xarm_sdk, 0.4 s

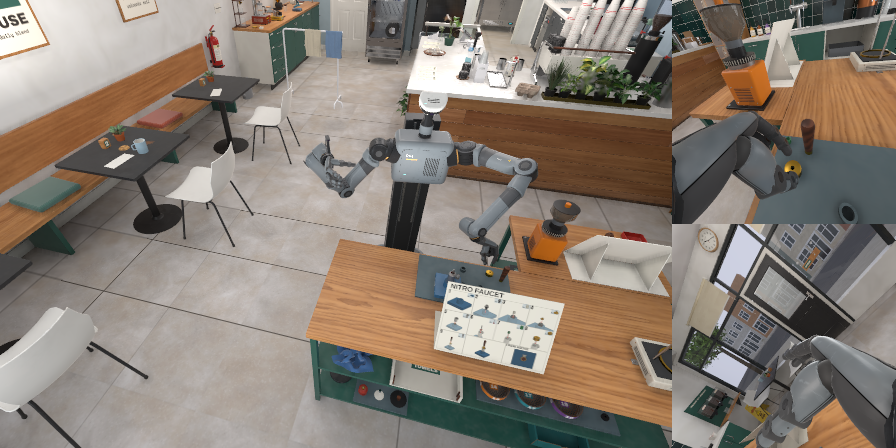R 418 -365 515, 42 91 1, 90 -41 -10, 96, tips 17 -13 122, 29 106 123, 6 107 125, -18 107 121. L 484 342 104, 41 15 -90, 41 -91 4, 12, tips 17 -26 124, 25 -65 125, 6 -44 75, -13 -41 66. Base. Camera 1649 -282 1315, -74 -8 -67, -11 99 0
right.set_servo_cartesian([417.8, -364.9, 515.1, -83.5, -84.4, -31.1])
right.set_gripper_position(850)
right.move_thumb(16.8, -12.7, 121.9)
right.move_index(29.1, 106.0, 123.5)
right.move_middle(5.6, 107.0, 124.6)
right.move_ring(-18.0, 106.8, 121.1)
left.set_servo_cartesian([484.0, 342.4, 104.2, 177.6, -25.7, 25.3])
left.set_gripper_position(108)
left.move_thumb(17.0, -25.5, 123.6)
left.move_index(25.1, -64.9, 124.8)
left.move_middle(5.6, -43.6, 75.4)
left.move_ring(-13.1, -40.6, 66.2)
base.move(0.0, 0.0, 0.0)

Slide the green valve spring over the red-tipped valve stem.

right.set_servo_cartesian([417.8, -365.0, 515.0, -83.6, -84.4, -31.1])
left.set_servo_cartesian([444.1, 408.9, 74.6, 171.1, -32.8, 40.8])
left.set_gripper_position(81)
left.move_thumb(17.0, -27.6, 124.2)
left.move_index(24.9, -65.6, 124.4)
left.move_middle(5.6, -43.3, 74.0)
left.move_ring(-13.2, -39.6, 66.2)
